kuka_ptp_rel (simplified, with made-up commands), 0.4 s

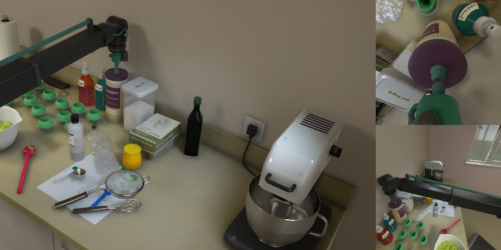R joints -43 97 285 272 0 -97 32, 805 699 203, 0 0 -100, -18 98 0, 40. Torso joints 615. Camera 654 -818 948, 25 81 -54, 97 -23 9

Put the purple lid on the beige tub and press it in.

PTP_REL {A1 0.02, A2 0.57, A3 0.6, A4 0.6, A5 0.00, A6 -0.57, A7 -0.01}
